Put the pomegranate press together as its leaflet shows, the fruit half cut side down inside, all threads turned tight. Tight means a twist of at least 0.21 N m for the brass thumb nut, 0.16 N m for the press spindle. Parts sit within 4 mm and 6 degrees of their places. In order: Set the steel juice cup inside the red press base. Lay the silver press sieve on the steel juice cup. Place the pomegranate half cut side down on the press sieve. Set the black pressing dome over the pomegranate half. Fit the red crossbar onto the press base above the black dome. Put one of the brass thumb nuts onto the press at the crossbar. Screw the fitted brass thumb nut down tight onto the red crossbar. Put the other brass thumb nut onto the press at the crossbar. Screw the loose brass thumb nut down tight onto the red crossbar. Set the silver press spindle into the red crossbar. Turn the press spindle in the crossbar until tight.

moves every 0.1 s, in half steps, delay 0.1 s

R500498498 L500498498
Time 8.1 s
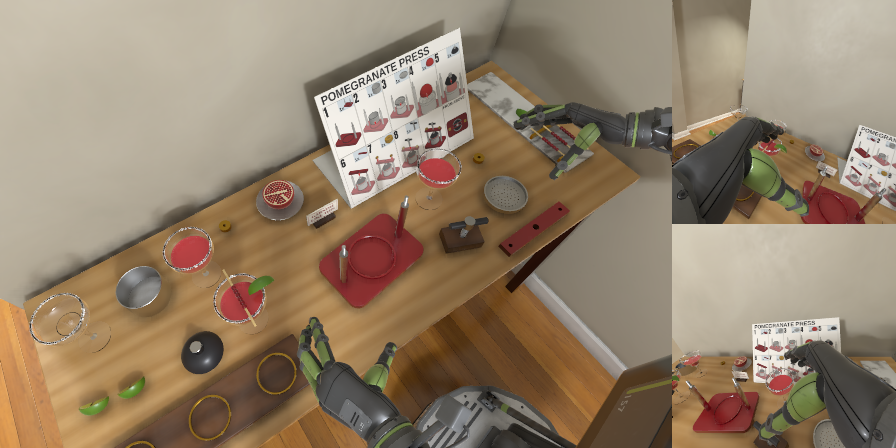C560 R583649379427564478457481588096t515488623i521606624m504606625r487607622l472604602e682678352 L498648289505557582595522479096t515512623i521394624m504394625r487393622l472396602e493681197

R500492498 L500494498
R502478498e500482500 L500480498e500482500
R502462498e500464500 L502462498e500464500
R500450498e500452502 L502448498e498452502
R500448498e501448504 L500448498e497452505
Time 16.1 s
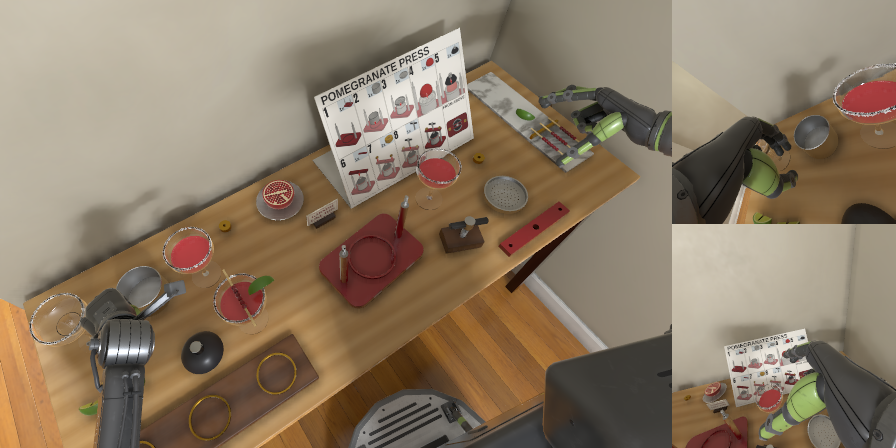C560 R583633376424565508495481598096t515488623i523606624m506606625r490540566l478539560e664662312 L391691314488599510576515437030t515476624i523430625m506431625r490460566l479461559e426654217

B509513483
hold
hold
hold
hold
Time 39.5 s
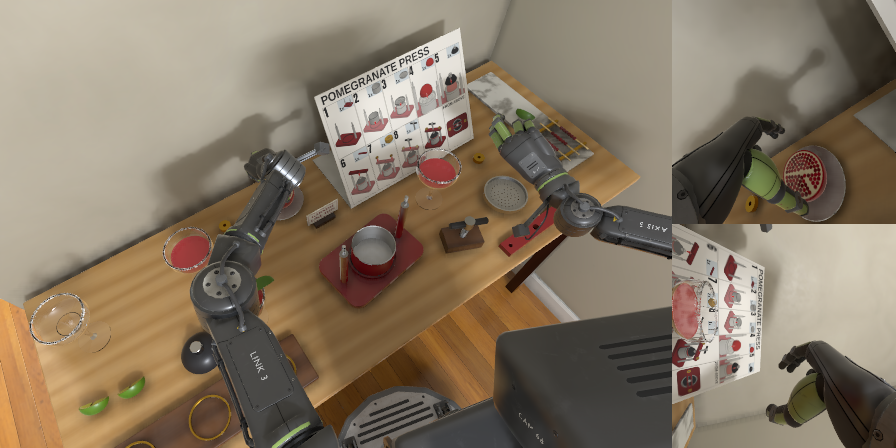C560 R582663400515532594421447531053t515512624i524578625m506582625r490540566l478539560e661646314 L451705400494599509557510419096t515512623i524394624m506393625r490460566l478461559e450643301

R514548488473520526500t500509500i500495500m501488500
R516548488473520526500t500509500i500495500m500495500
R514546488474520528500t500503500i500497500m500495500
R516548488474520528500t500503500
R516548488473520526500t500504499i500497499m500496499
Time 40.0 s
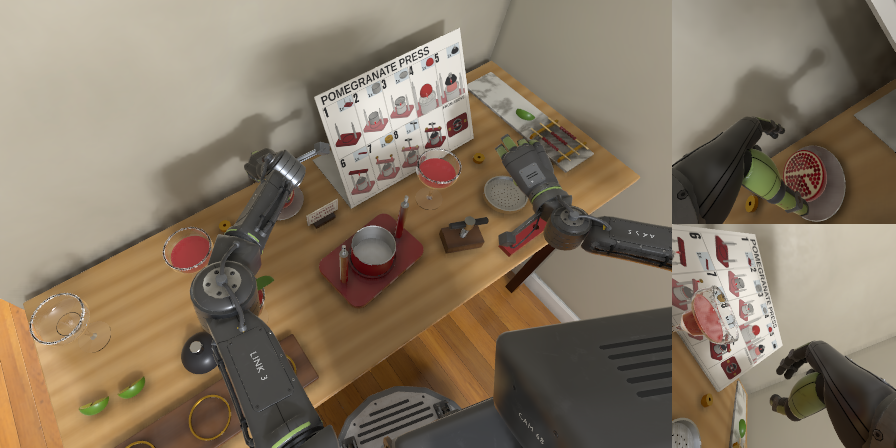C560 R586678397519558579444440558029t515524624i524568625m506570625r490540566l478539560e660650315 L451705400494599509557510419096t515512623i524394624m506393625r490460566l478461559e450643301

R516548488473520526500t501516496i499492498m499492497r500500497l501501498e495506505
R516548488473522526500t500505499i500497499m500497499r500500499l500500499e495502507
R519548489473522526500t500497501i500502501m500502501r500500501e496506503
R517550490474520528500l500500501
R518550487476520528500r500500501
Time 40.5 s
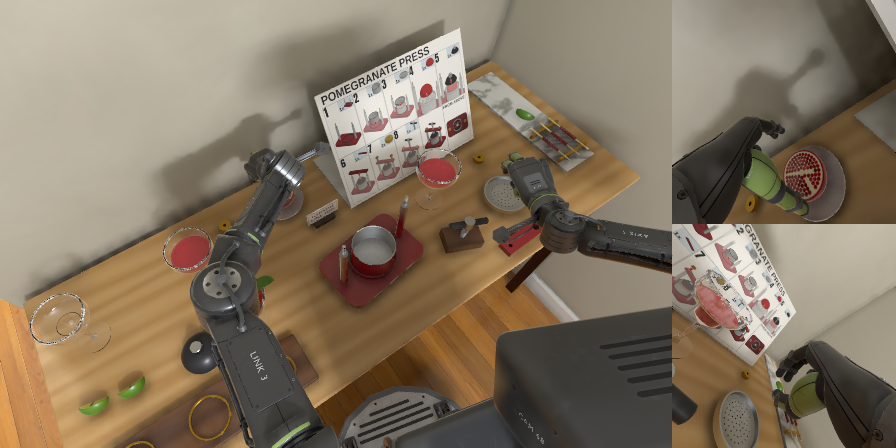C560 R592694393516580558473447580021t515530624i524565625m506566625r490540566l478539559e659652315 L451705400494599509557510419096t515512623i524394624m506393625r490460566l478461559e450642301

R516544488477518525500
R515540490479516521500i500501500
R513536492480514519500
R511530492484512516500
R509520495490510512500
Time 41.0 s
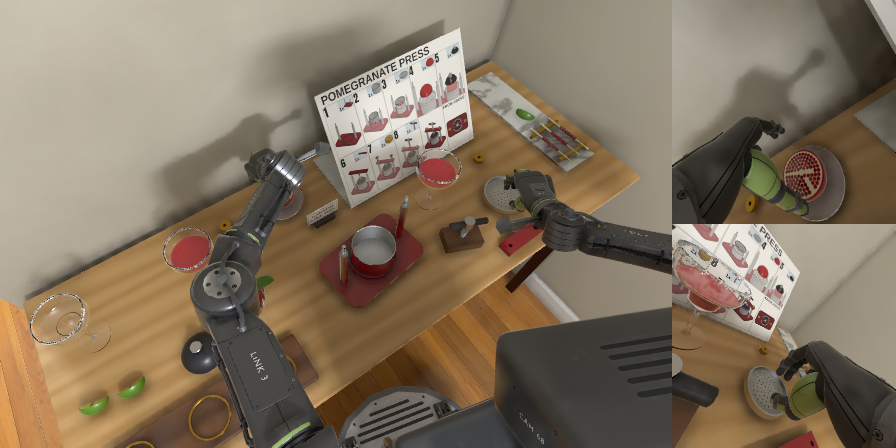C560 R596706390504592539497461592026t515527624i524567625m506567625r490540566l479539560e660653314 L451705400494599509557510418096t515512623i524394624m506393625r490460566l478461559e450643301

R505512495493506507500
R501506496495502505500
hold
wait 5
R500498498
hold
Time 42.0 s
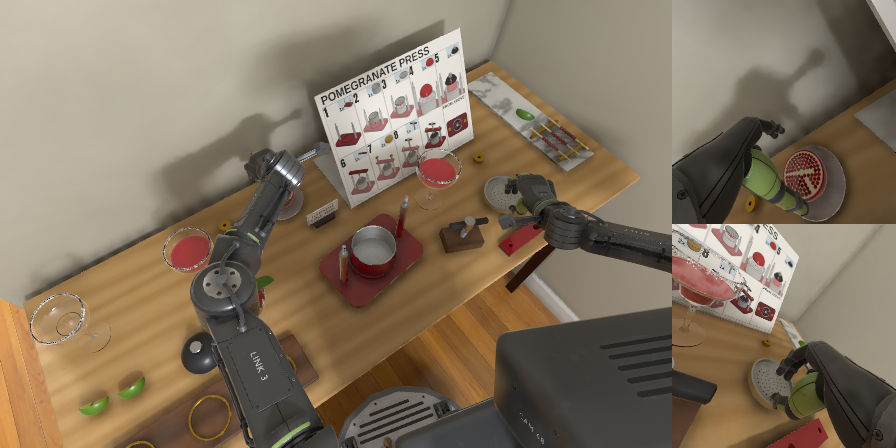C560 R597709390501594534502466594026t515527624i524567625m506567625r490540566l479539560e660653313 L451705400494599509557510419096t515512623i524394624m506393625r490460566l478461559e450643301

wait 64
R503504493
R508514489
R510526486
R509532491
R503530493
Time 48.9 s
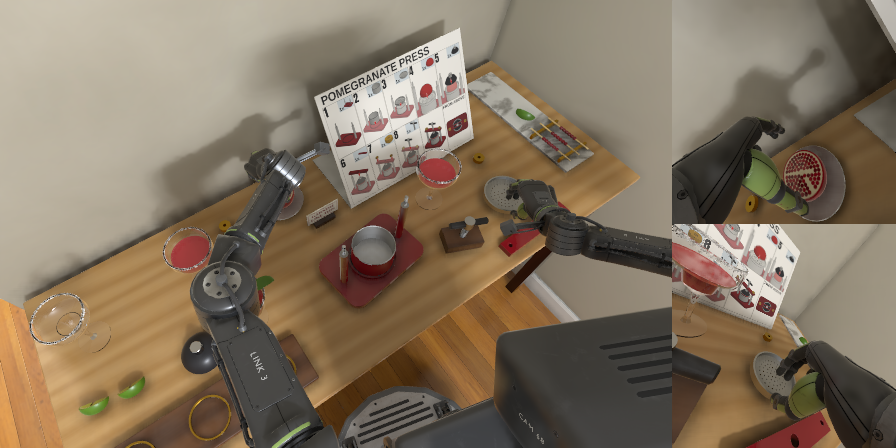C560 R599714388501594534502466594026t515527624i524567625m506567625r490540566l479539560e661653312 L451704400494599509557510419096t515512623i524394624m506393625r490460566l478461559e450643301

R499526496
R497518496
R500508498
hold
hold
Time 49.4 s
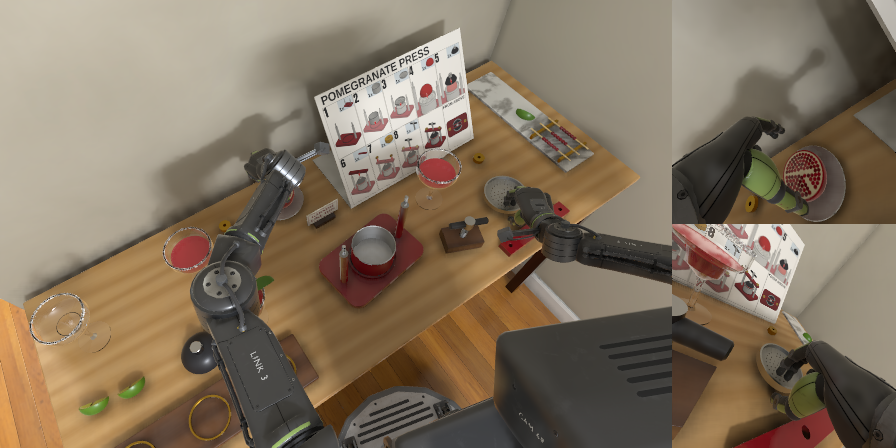C560 R599719388501594534502466594026t515527624i524567625m506567625r490540566l479539560e660656312 L451705400494599509557510419096t515512623i524394624m506393625r490460566l478461559e450643301

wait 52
R497500496t500505500i500495500m500495500
hold
R500502498t500505500i500495500m500495500
R500502498t500504500i500494500m500495500
R499502496t500504500i500495500m500495500
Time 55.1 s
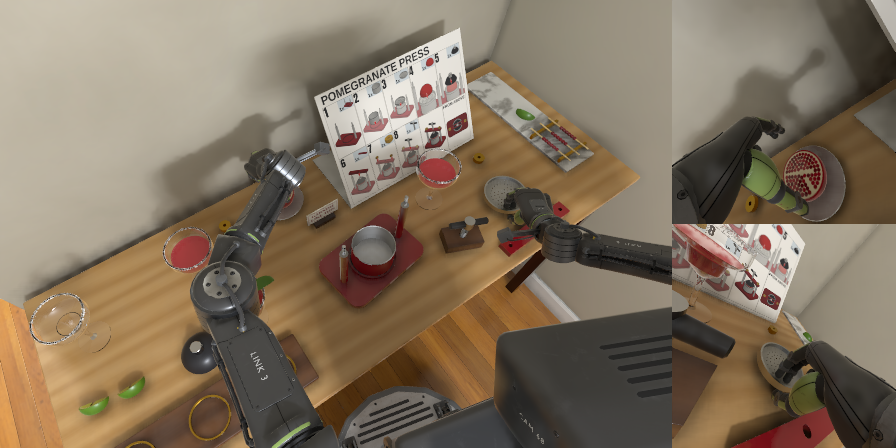C560 R599720388501594534502466594015t515532624i524562626m506562625r490540566l479539560e660656312 L451705400494599509557510419096t515512623i524394624m506393625r490460566l478461559e450643301

R497502496t500504500i500494500m500495500
R498500498t500504500i500494500m500495500
Rt500504500i500494500m500495500
Rt500505500i500499499m500495500
Rt500503500m500495500
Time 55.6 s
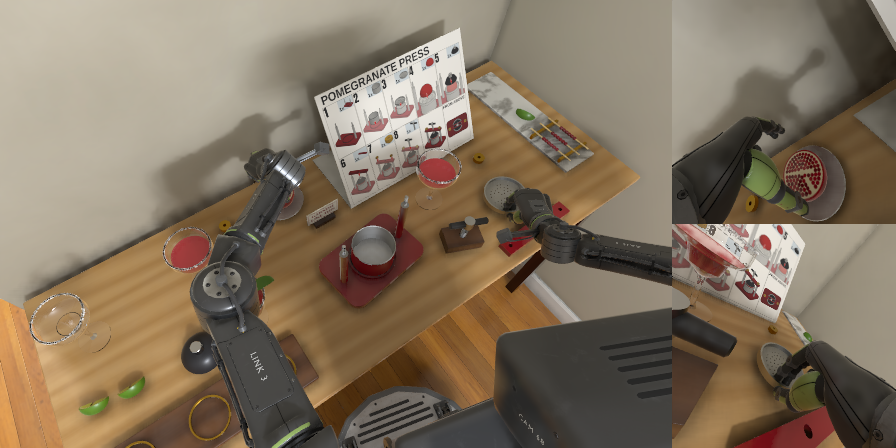C560 R599720388501594535502465594003t515537625i524554626m506555625r490540566l479539560e660656312 L451704400494599509557510419096t515512623i524394624m506393625r490460566l478461559e450643301

Rt500508497i499494498m500497498r500500499l500500499
Rt501516494i498489497m499493496r500500497l501500497
Rt502523490i497487496m499490494
Rr500500497l501501497
R499498496i497488495m499489495r500500497l501500498
R499494496i497487495r500500497l500500498
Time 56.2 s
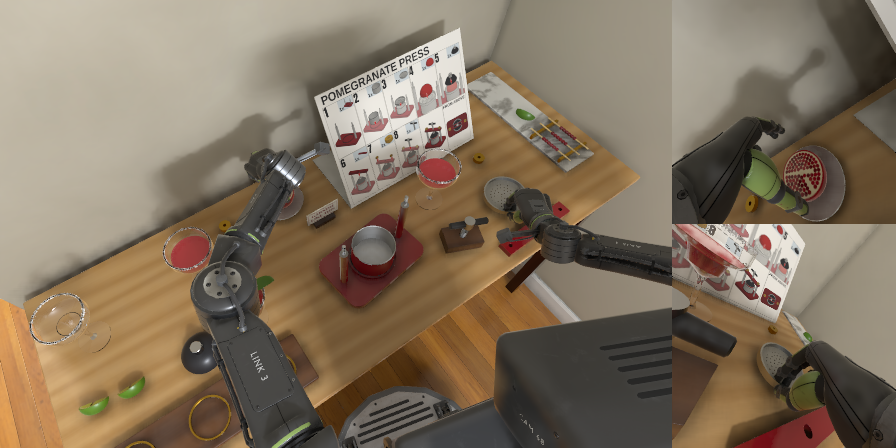C560 R599720388501594535502465594000t515540624i524553626m506554625r490540563l479539557e660656312 L451705400494599509557510418096t515512623i524394624m506393625r490460566l478461559e450643301

R500482498r500500497l500500498
R500466498500498500500
R500444498500492500500r500501497l500501498
R498422498502488500500
R497404496502484500500
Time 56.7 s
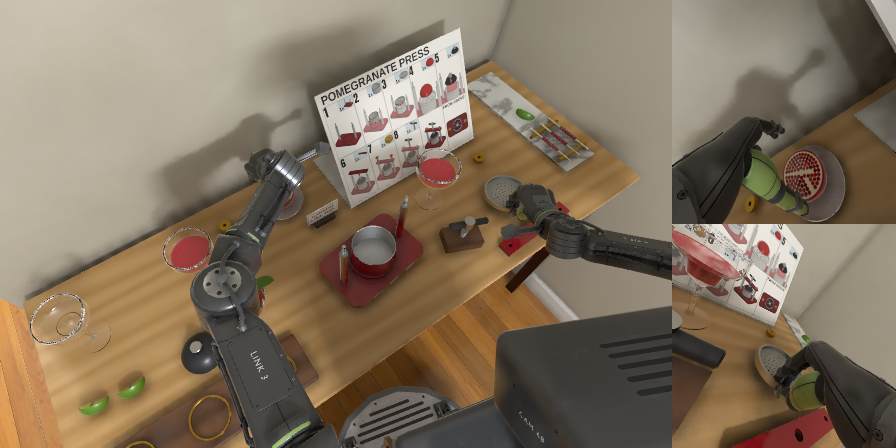C560 R599714388500594534500466594000t515539624i524553626m506554625r490540559l479540554e662652311 L451705400494599509557510419096t515512623i524394624m506393625r490460566l478461559e450643301

R493396495502480500500t503521491r499501498l500501498 L499498496
R482398490502480500500
R469404482502480500500
R452412473502478500500r500502499
R436418465500478500500
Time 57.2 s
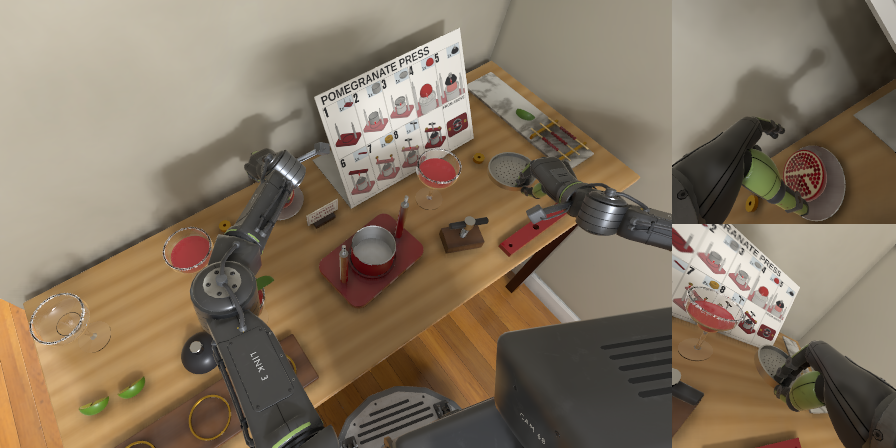C560 R595689386494594534484466592000t515539624i524552626m506554626r490541556l478541551e666639307 L451705400494599509557510419096t515512623i524394624m506393625r490460566l478461559e450643301

R430424461500480500500
R428426460502480500500
R426426460502480500500e470520545
R423428458500480502500e461520554
R423436458500480502500e454520559
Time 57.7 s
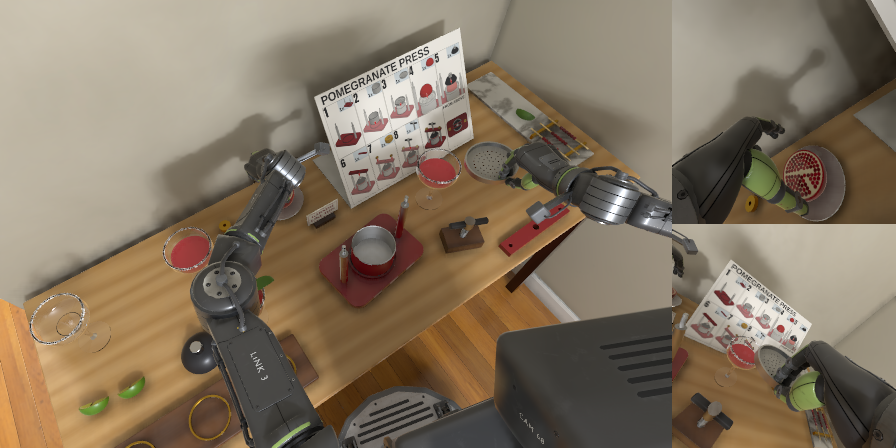C560 R576669376488594532466466588000t515539624i524552626m506554626r490543556l478541551e662641314 L451705400494599509557510419096t515512623i524394624m506393625r490460566l478461559e450643301

R423448456500478500500
R419468455502474500500
R415492454502470502500
R412512452500466502500t504521491i496487494
R412524452500464500500
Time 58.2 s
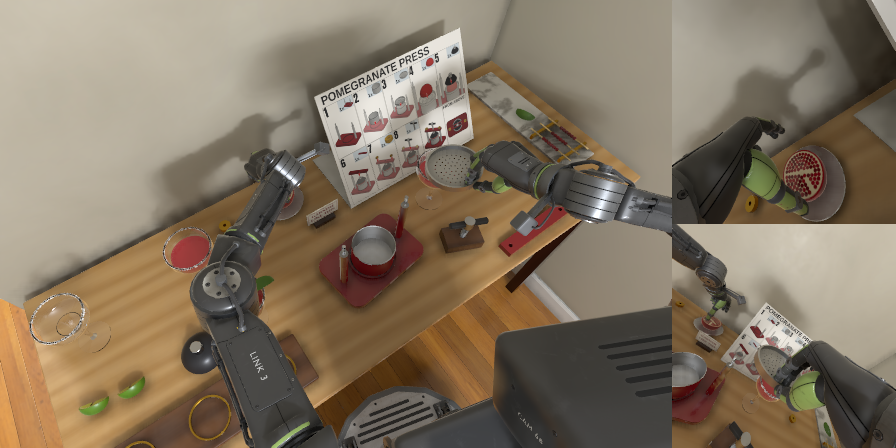C560 R554659365481594529447466577000t515539624i524552626m506554626r490543556l478541551e649647329 L451705400494599509557510419096t515512623i524394624m506393625r490460566l478461559e450643301

R410532450500464500500
R412536452500466502500
R421544459500470502500
R437554467502474502500
R456568474502482502500
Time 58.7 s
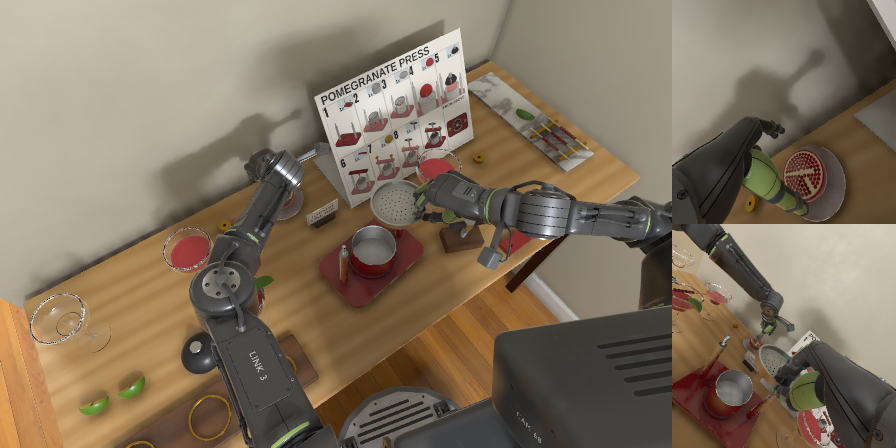C560 R531669353473594520425466557000t515539624i523552626m506554625r490543556l478541551e633658337 L451705400494599509557510419096t515512623i524394624m506393625r490460566l478461559e450643301

R475580483500490502500e497540480
R489586492
R497580496
R500564498
R500546498
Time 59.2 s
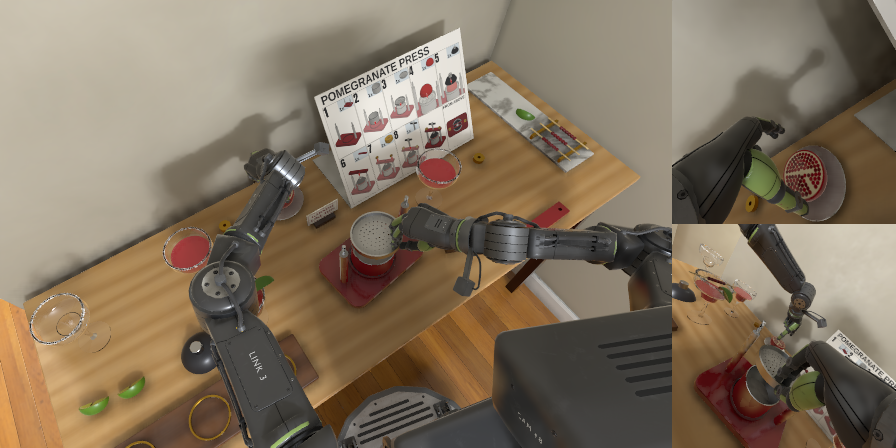C560 R524690349471594518420466549000t515539624i523552626m506554626r490543556l478541551e632669332 L451705400494599509557510419096t515512623i524394624m506393625r490460566l478461559e450642301

R500526498
R500510498
R502502498
hold
hold
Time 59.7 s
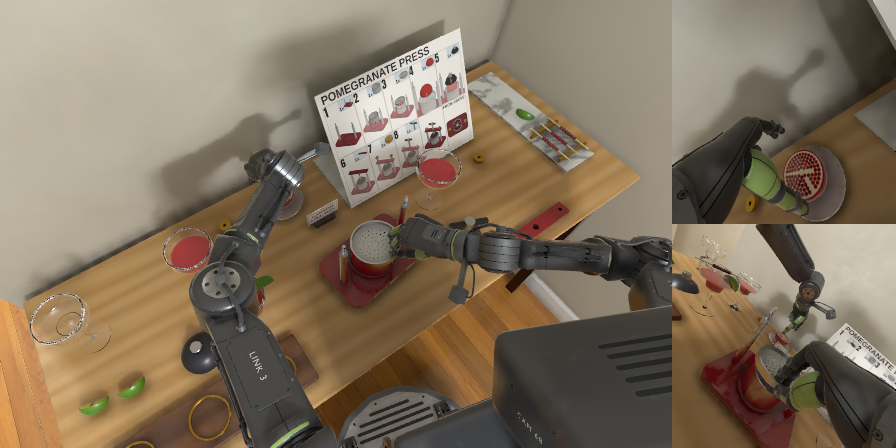C560 R524698349471594518420466549000t515539624i523552626m506554625r490543556l478541551e633673329 L451705400494599509557510419096t515512623i524394624m506393625r490460566l478461559e450642301

hold
hold
hold
hold
hold
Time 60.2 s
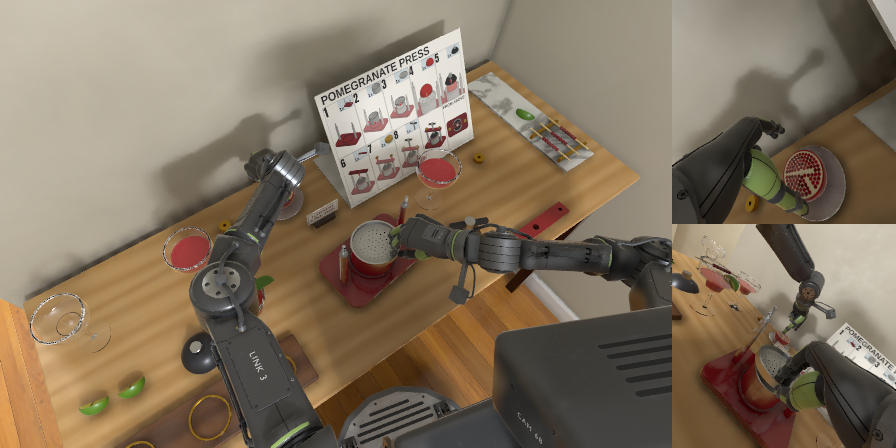C560 R524698349471594518420466549000t515539624i523552626m506554625r490543556l478541551e633673329 L451705400494599509557510419096t515512623i524394624m506393625r490460566l478461559e450642301

hold
Rt504520492i497486494
hold
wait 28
Rt503519493m500489494
hold
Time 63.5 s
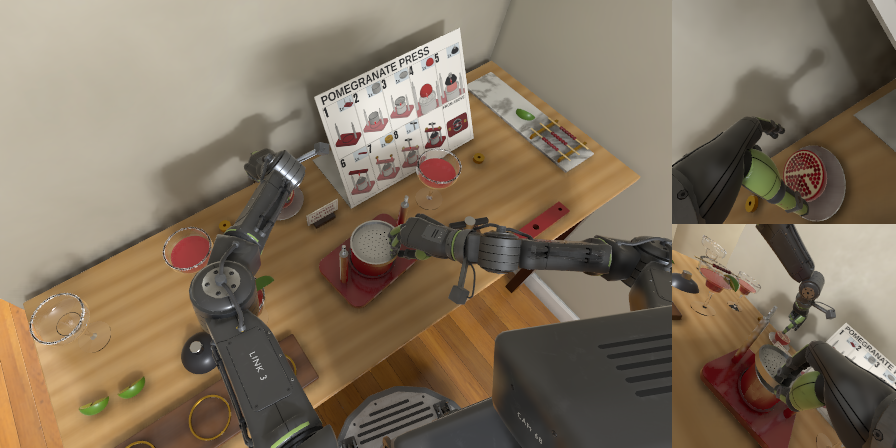C560 R524698349471594518420466549000t515539624i523552626m506554625r490543556l478541551e633673329 L451705400494599509557510419096t515512623i524394624m506393625r490460566l478461559e450642301

hold
hold
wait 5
Rt504520492m498490494
hold
hold
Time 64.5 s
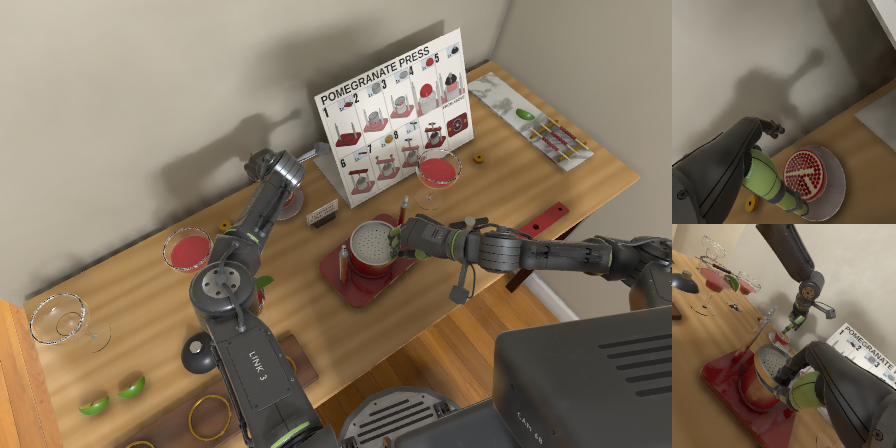C560 R524698349471594518420466549000t515538624i523552625m507553625r490543556l478541551e633673329 L451705400494599509557510419096t515512623i524394624m506393625r490460566l478461559e450642301

hold
hold
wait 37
R497496505497500496500
R493496511495498491500
R493498511494498489500
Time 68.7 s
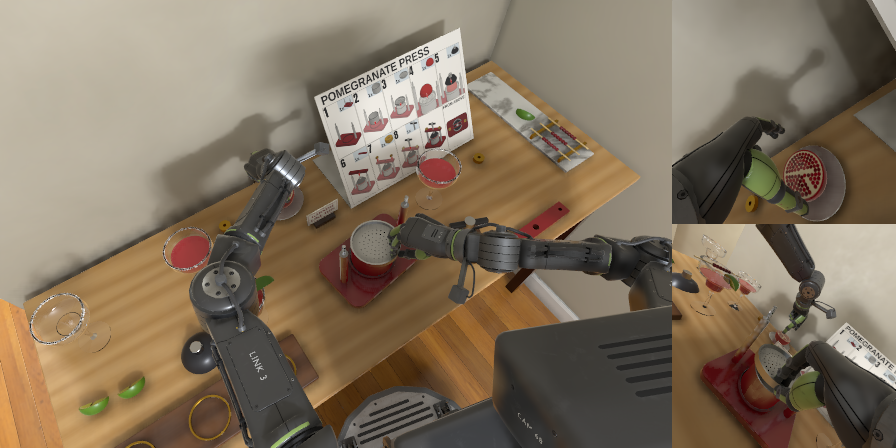C560 R524698350472594517420467549000t515538624i523552625m507553625r490543556l478541551e632672330 L451705400494599509557510419096t515512623i524394624m506393625r490460566l478461559e450642301

R495500509495500491500
R497504505
R500508500502500502500
R502508498505500505500
R502508498505500507500
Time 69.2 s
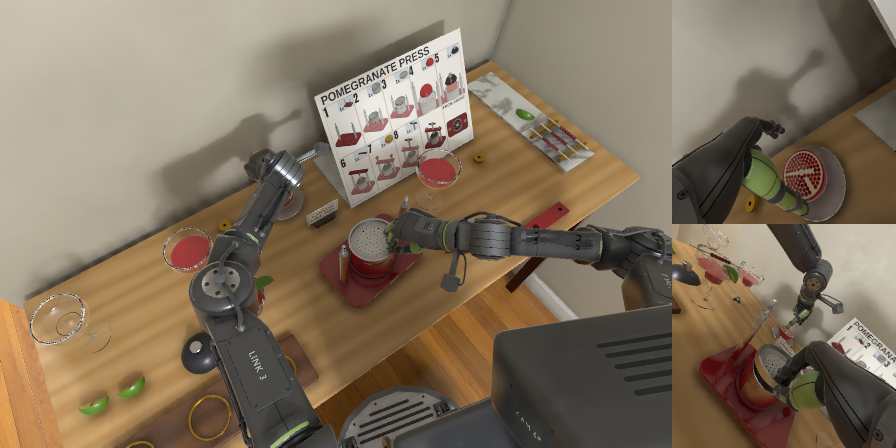C560 R523699352478596514417474550000t515538624i523552625m507553625r490543556l478541551e629671333 L451705400495599509557510419096t515512623i524394624m506393625r490460566l478461559e450642301

R500508498503500510500
R502508498503502510500t505520492
R502508498505502509500
R503510495505500509500
R503508495505500507500
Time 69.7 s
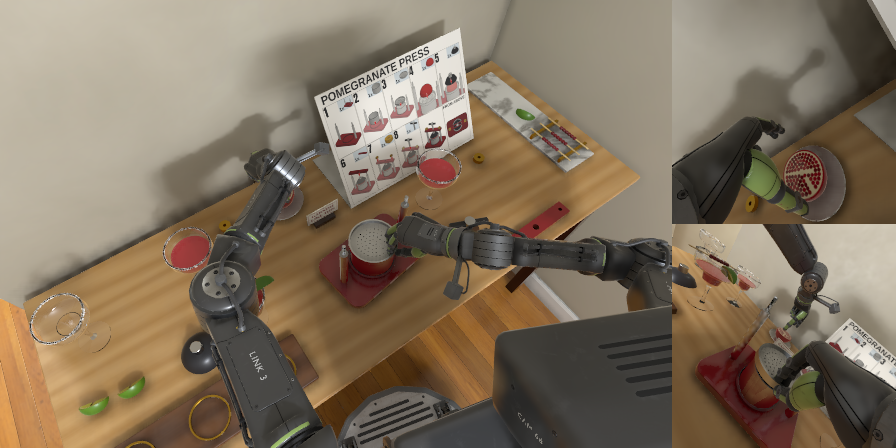C560 R523702352470594517420466549000t516538624i523551625m507553625r490543556l478541551e632674329 L451705400494599509557510419096t515512623i524394624m506393625r490460566l478461559e450642301

R501504496505500505500
hold
hold
hold
hold
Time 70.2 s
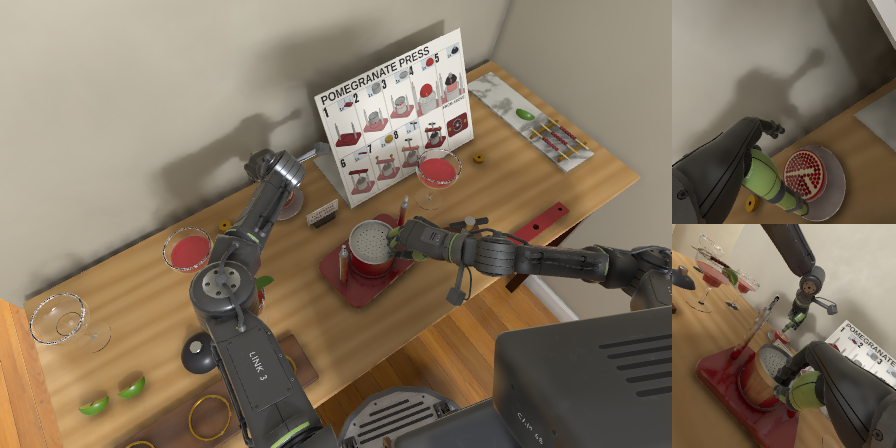C560 R523704352467592520421461548000t516538624i523552625m507553625r490543556l478541551e634676326 L451705400494599509557510419096t515512623i524394624m506393625r490460566l478461559e450642301

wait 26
Rt503520492i497488495m498491495
hold
hold
R502496498500500500500m500492496
hold
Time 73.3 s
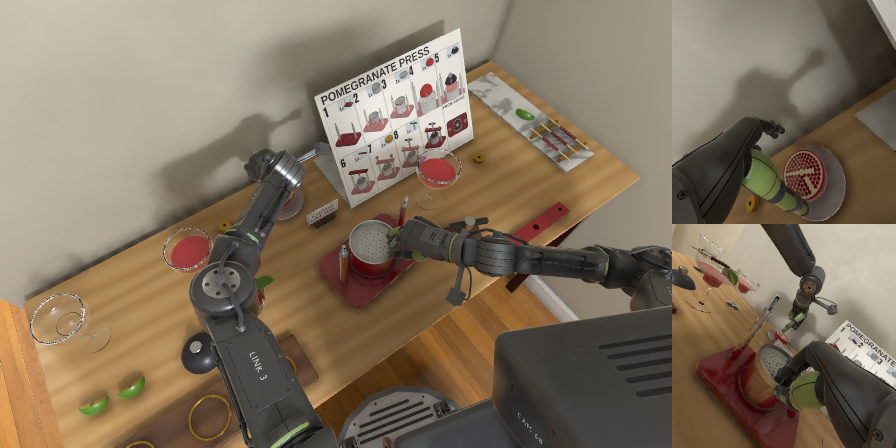C560 R523704352467592520421461548000t515539624i523552626m505553625r490543556l478541551e634676326 L451705400494599509557510419096t515512623i524394624m506393625r490460566l478461559e450642301

hold
R500498498
hold
hold
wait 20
Rt503519493i498487494m500491495
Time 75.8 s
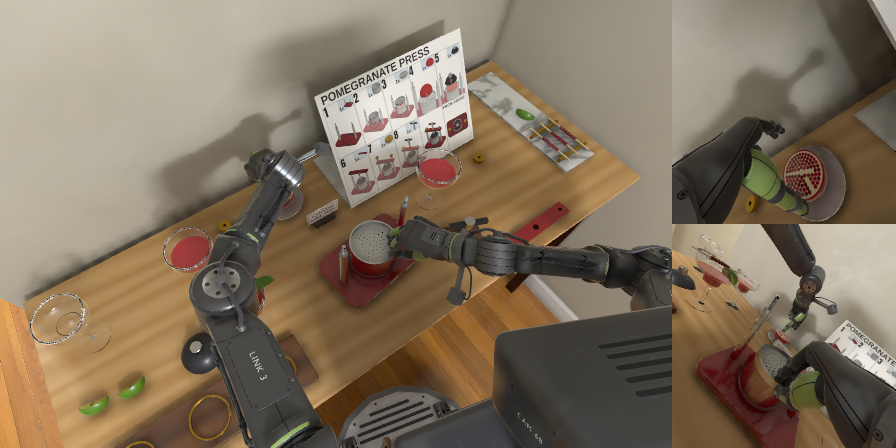C560 R523704352467592520421461548000t515539624i523552626m506554625r490543556l478541551e634676326 L451705400494599509557510419096t515512623i524394624m506393625r490460566l478461559e450642301

hold
hold
Ri497489496m499490495
hold
hold
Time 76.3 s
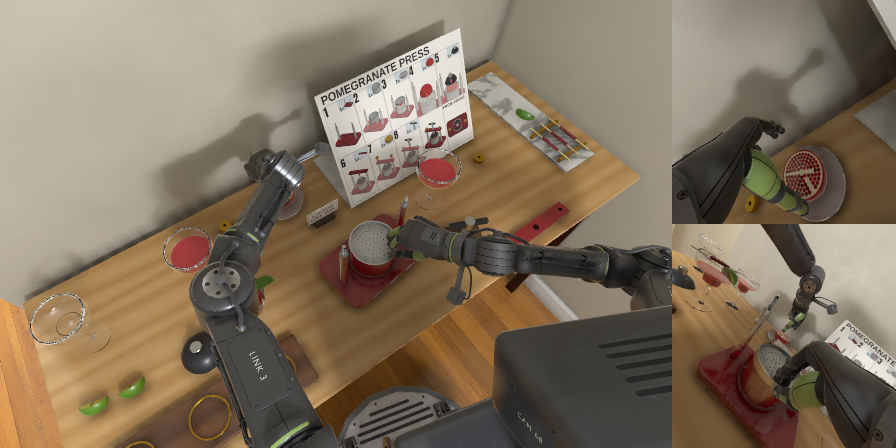C560 R523704352467592520421461548000t515538624i525551626m507554625r490543556l478541551e634676326 L451705400494599509557510419096t515512623i524394624m506393625r490460566l478461559e450642301

hold
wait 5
R500498498t503514495i497492497m499493497 L501498492
Rt501504499i499498499m500498499 L502498486
Rt500499500i500501500m500501500 L502496484500500502500
R500496498t500497500i500503500m500503500 L502496488
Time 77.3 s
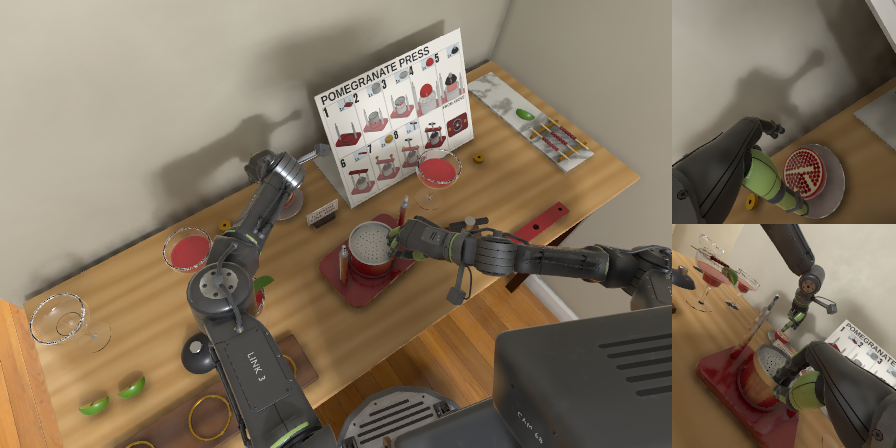C560 R523704352467592520421461548000t515538625i525552626m507554626r490543556l478541551e634676326 L451705399495599509557510418096t515512623i524394624m506393625r490460566l478461559e449642300

R500494498t500495500i501506500m500505500
R500492498t500482499i499520499m500518499r500499502l501498503
R502484498t500472499i500529499m500526499r500498506l500498505
R504472497t500466499i501534499m500529500r500498504l500499504
R510452501t500472500i499529500m500532500r500497504l500500502
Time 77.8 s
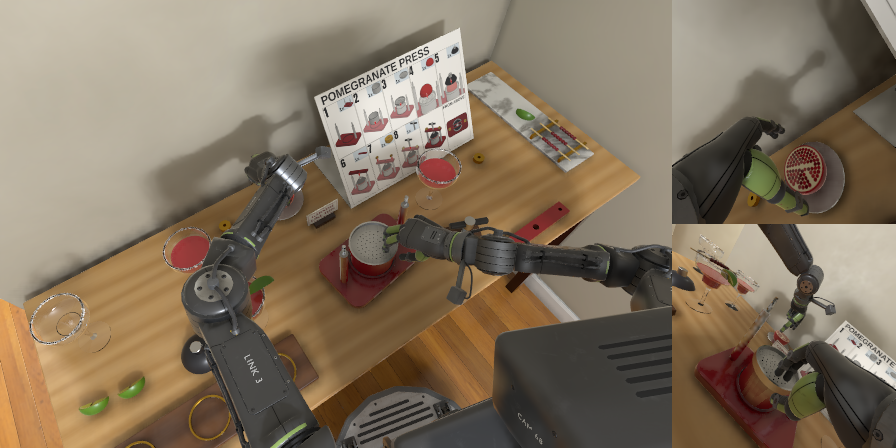C560 R523702352467592520421461548035t515521624i525571626m507571625r490542558l479540553e634675326 L451705397494599509557511419096t515512623i524394624m506393625r490460566l478461559e448642300

R517436504500502498500t500481500r500499505l501500502e511458523 L499498496
R527420506497504496500i498507500
R537410507497506496500i499505499
R544404508498506498500l500500502
R546404510498506498500r500500501
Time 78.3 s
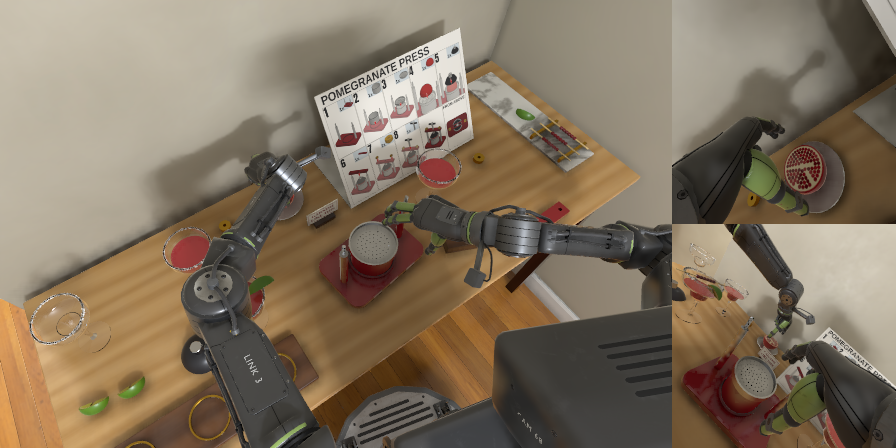C560 R529684354469593520422463551095t515491624i524600626m507603625r490540565l479539557e638664331 L451705397494599509557511418096t515512623i524394624m506393625r490460566l478461559e448642300

R546404512499504496500i500501500l500500502
R546402512499504496500
R546402510497506496500
R546404510497506496500
R546404510497506496500
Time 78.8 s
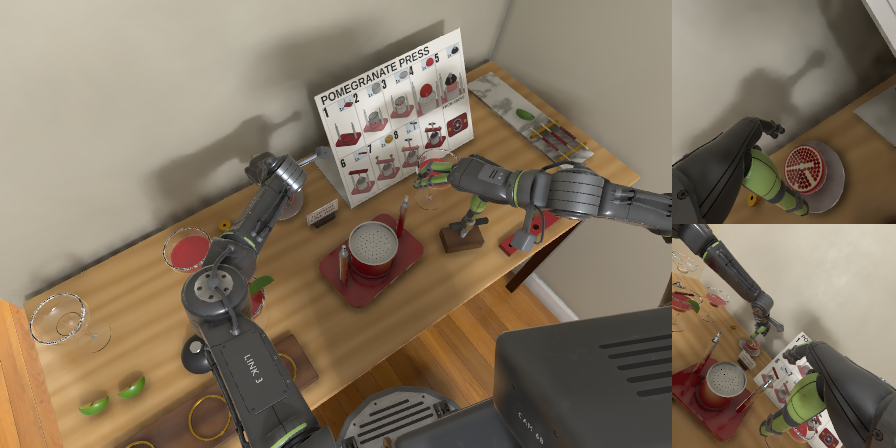C560 R542658357472594520424466556096t515491624i524604625m507603625r490540566l479539559e646647332 L451705397494599509557511419096t515512623i524394624m506393625r490460566l478461559e448642300

R544404510497506496500
R540412509498506498500
R533426507500506498500
R523448505500504498500
R514466502
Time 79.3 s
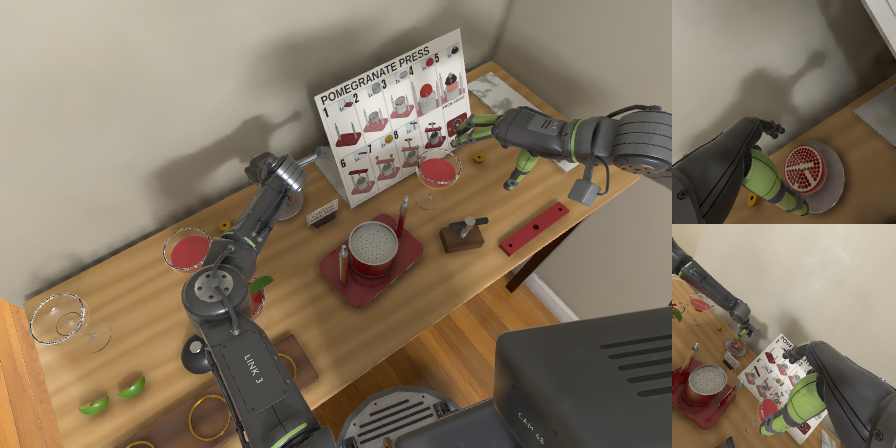C560 R554634360476595520427468561096t515491624i524603625m507603625r490540566l479539559e648636331 L451705397494599509557511419096t515512623i524394624m506393625r490460566l478461559e448642300

R506482499
hold
R498498498500500498500
hold
hold
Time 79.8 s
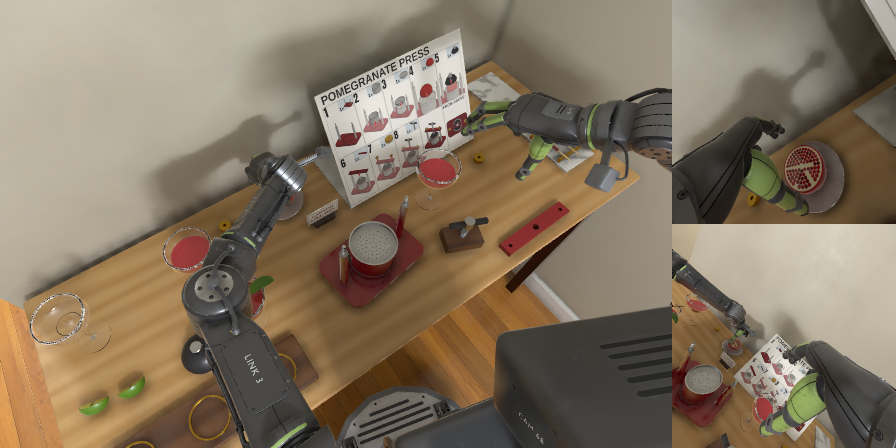C560 R556630361476595520427469561096t515491624i524603625m507603625r490540566l479539559e648634332 L451705397494599509557511418096t515512623i524394624m506393625r490460566l478461559e448642300

hold
R499498496
hold
hold
hold
L499498496
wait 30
L502508498
L506518499
L506530499
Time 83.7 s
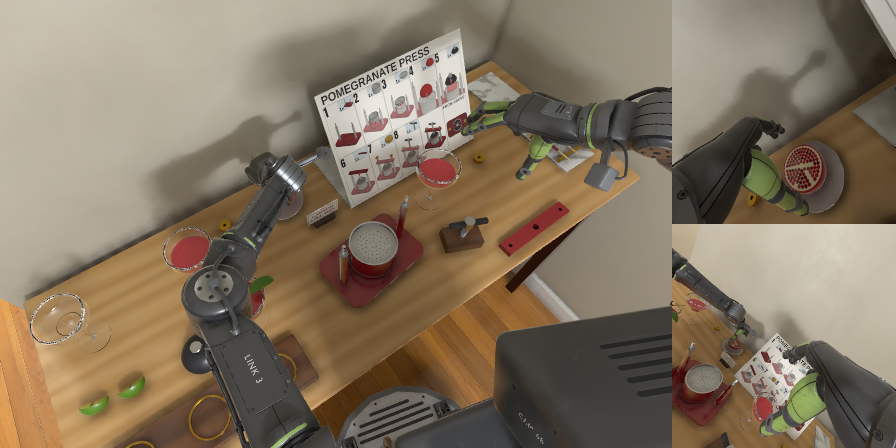C560 R556630361477595519427470561096t515491624i524603625m507603625r490540566l479539559e647634332 L451705397494599509557511419096t515512623i524394624m506393625r490460566l478461559e448643300

L504534497500500500500
L501534496
L500528498
L499518496
L499508496
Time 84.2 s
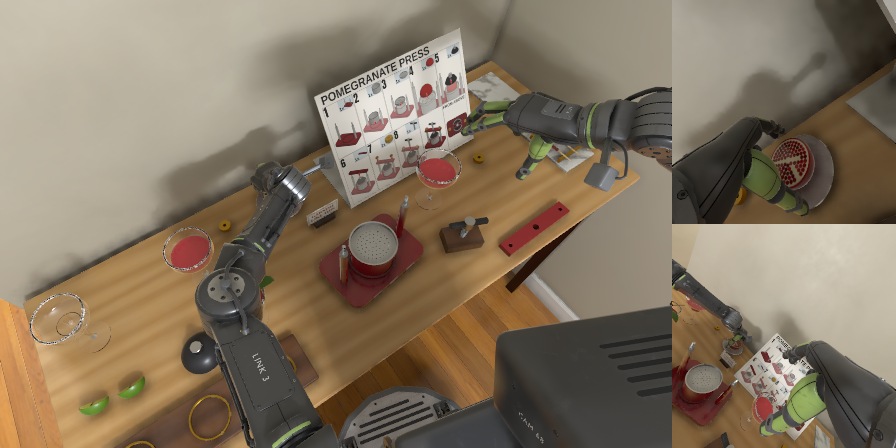C560 R556630361477595519427470561096t515491624i524603625m507603625r490540566l479539559e647634332 L453714398494599508557510418096t515512623i524394624m506393625r490460566l478461559e451648301

hold
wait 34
Lt500496501i500503501m500503500
Lt500490501i500509501m500505500
Lt500491501m500506500
Lt500493500i500506500m500506500
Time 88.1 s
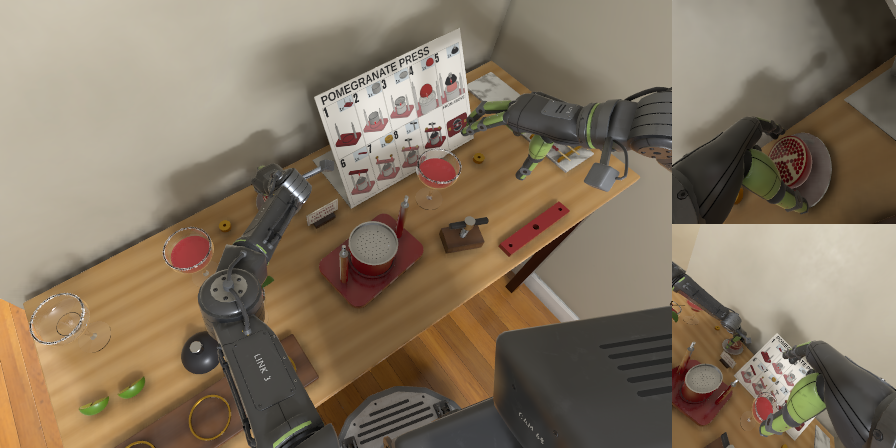C560 R556630361477595519427470561096t515491624i524603625m507603625r490540566l479539559e647634332 L453716398494599509557511418096t515508624i524398625m506396625r490460566l478461559e451648301

Lt500494500i500506500m500506500
Lt500494500i500506500m500506500
Lt500493500i500502500m500505500
Lt500493500i500499500m500505500
Lt500499500m500505500
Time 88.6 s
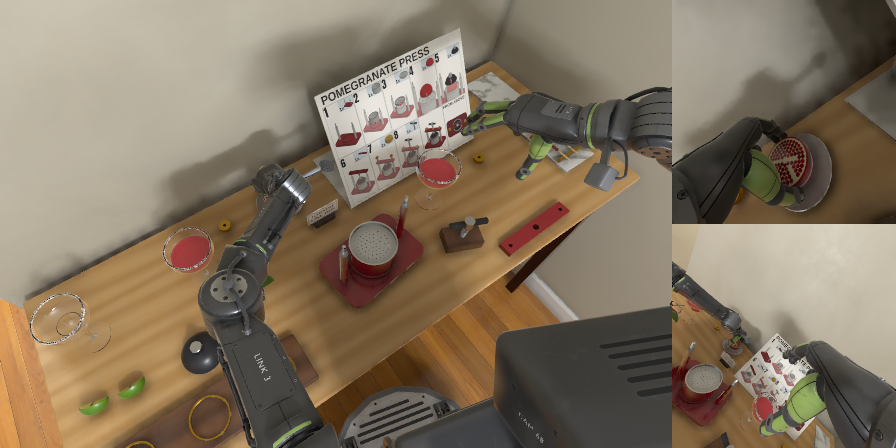C560 R556630361477595519427470561096t515491624i524603625m507603625r490540566l479539559e647634332 L453716398494599509557511418076t515498624i524407625m506405625r490460566l478461559e451648301

Lt500497500i499503500m500501500
Lt500492500i499506500m500503500r500500499l501499499
Lt500486500i499508501m500505500r500500497l501499497
Lt500484500m500507500
Lt501484500i500509501m500508500r500500497l501500497
Lr500500497l500500498
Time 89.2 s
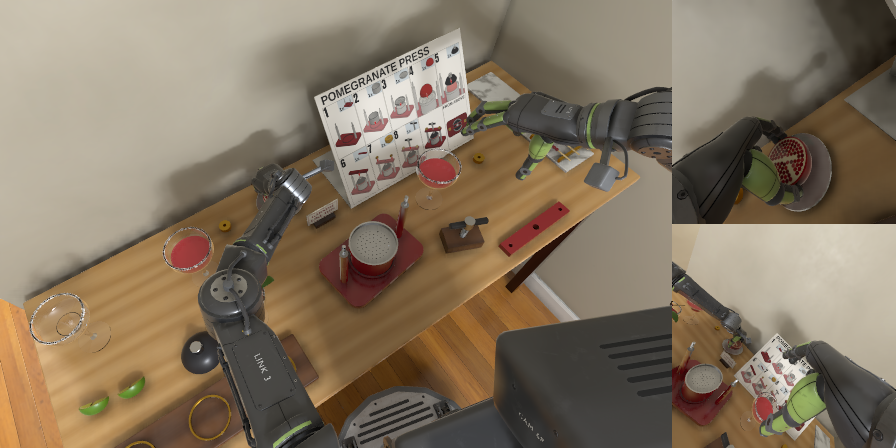C560 R556630361477595519427470561096t515491624i524603625m507603625r490540566l479539559e647634332 L453716398494599509557511418071t515494624i524408625m506407625r490460563l479460557e451648301

Lr500500497l500500498
Lr500500497l500500498
R492498499499500506500
R484498504494500515500 L500494498r500499497l500499498
R477498509491500521500 L500484498500500498500
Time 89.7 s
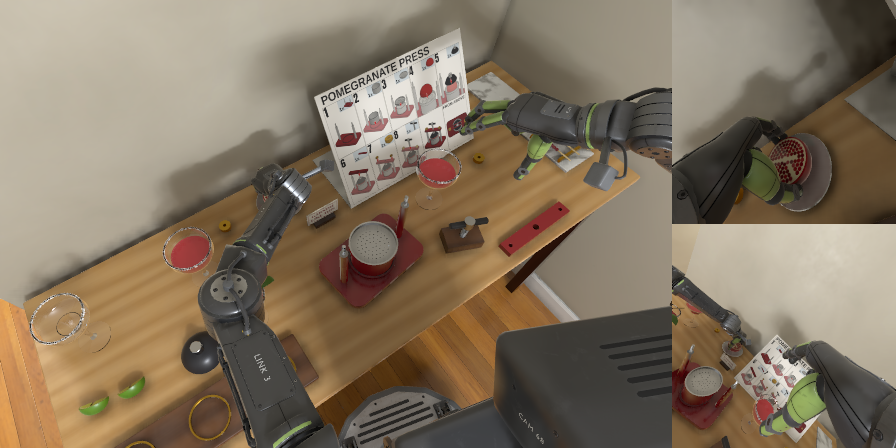C560 R555630361474595519428468562096t515491624i524603625m507603625r490540566l479539559e648635332 L453716398494599509557511418070t515494624i524409626m506408625r490460559l479460554e451648301

R471498512490502526500e502514498 L499472496e494482501
R468496515488502530500 L503458493499500494500r499499498l500499498e488474498
R468496515488500532500 L509446491498498486500e485474496
R466498515488500532500 L518438487497496476500e483474494
R464500515488500532500 L526436484495496466500r500498499e480474491
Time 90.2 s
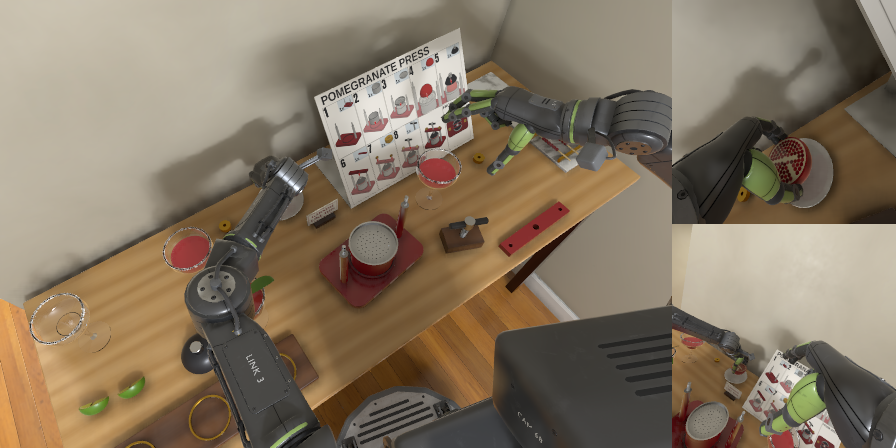C560 R546630365450586509438457566096t515491624i524603625m507603625r490540566l479539559e648639331 L455706397501600507558505419069t515494624i524409626m506409625r490458556l478459551e448644300

R464500515488500532500 L532438481494496458500
R466500515488500532500 L533440479494494454500
R465500513486500532500 L535442479495494452500
R464500513486502532500 L535442479495494452500
R464500513488502532500 L535444477494494454500
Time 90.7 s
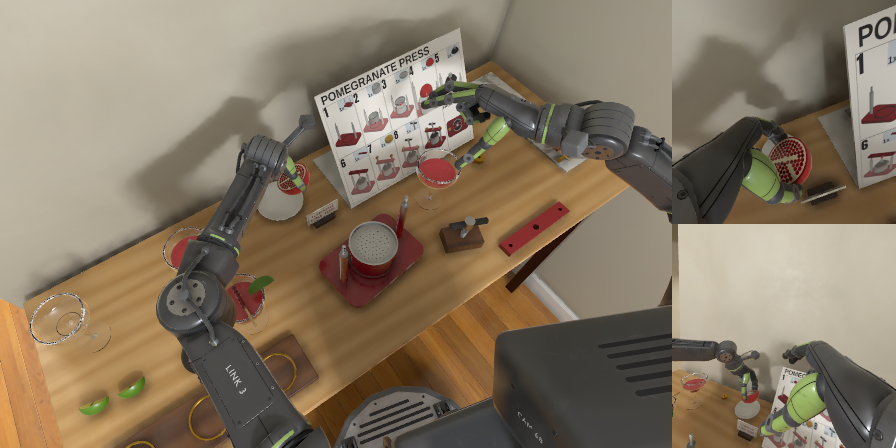C560 R535630370426568500453449572096t515491624i524603625m507603625r490540566l479539559e645647332 L465690392540592504559477422069t515493624i524409626m506409625r490457556l478459551e442639296

R464500515488500532500 L537444477494494454500
R468500515488500530500 L537444477493494452500
R471502510490500526500 L539446478493494452500e491502491
R479500507493500519500 L537446479493494452500e490504489
R486498504496500513500 L537446477493494452500e491510491
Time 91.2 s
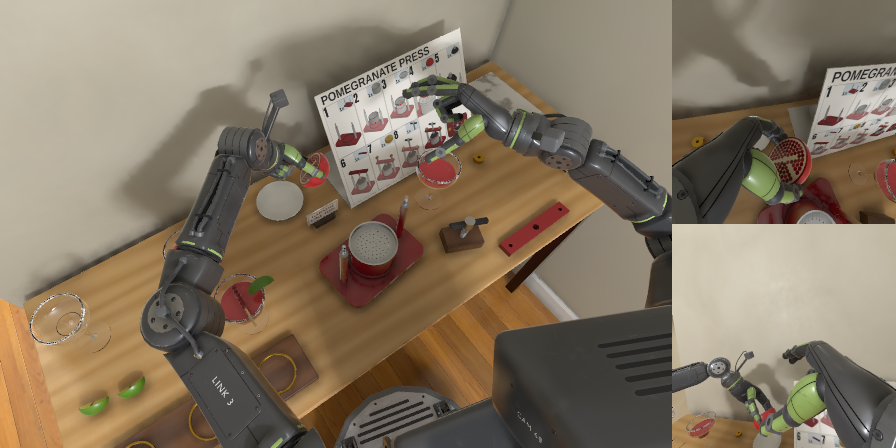C560 R526630374411545494467446578096t515491624i524603625m507603625r490540566l479539559e639658334 L477675387575566502547449428069t515493624i524409626m506408625r490457556l478459551e438639292

R492498501499502508500 L539448476493494452500
L539446476496494454500
R499500496500500500500 L541446478496494454500
L541448478493494452500
L541448478493496452500
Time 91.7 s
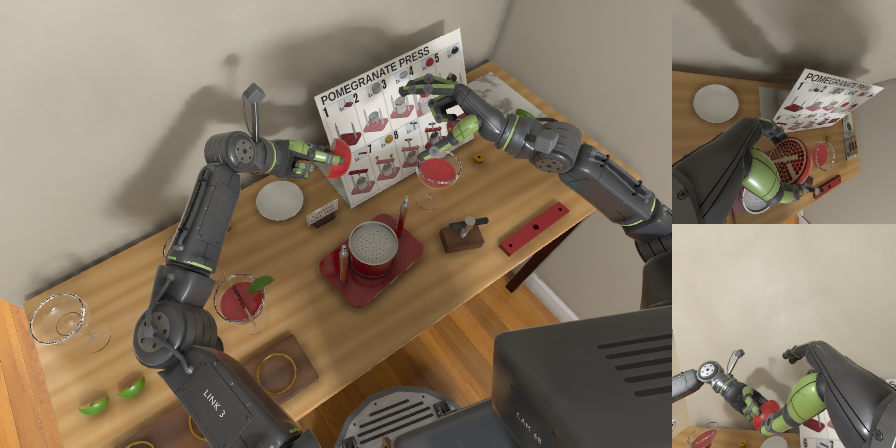C560 R524630375409541494470446578096t515491624i524603625m507603625r490540566l479539559e636661334 L489659381596528505524429434069t515493624i524409626m506408625r490457556l478459551e434643288

L541448478496494454500
L543448476494494454500
L543450476493494452500e496528484
L539452478496494456500
L536458481497496462500
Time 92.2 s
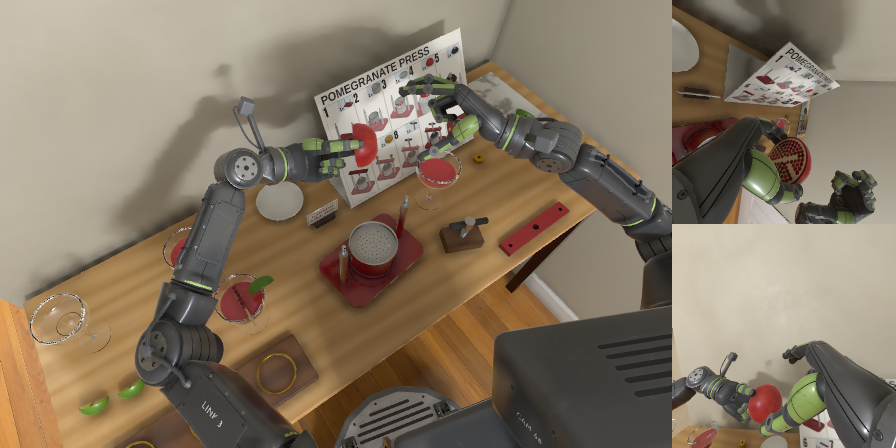C560 R524630375409541494470446578096t515491624i524603625m507603625r490540566l479539559e636661334 L501644376598485510494421439069t515493624i524409626m506408625r490457556l478459551e433651283

L526468486496498472500
L519480489497498482500
L509488493499498490500
L503494495
hold
